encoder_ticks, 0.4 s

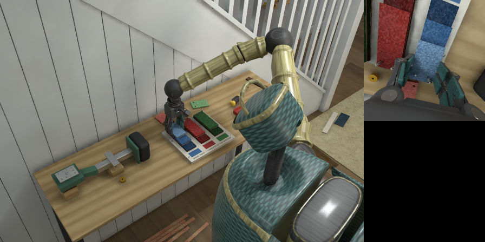R joints 127 44 42 113 -72 -63 64, 681 -232 58, 0 0 -100, 16 99 0, 55. Torso joints 580. Camera -238 686 1289, 51 -53 -68, -72 -69 1
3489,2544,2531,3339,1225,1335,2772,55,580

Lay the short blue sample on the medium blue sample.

3484,2544,2532,3338,1221,1336,2774,45,580
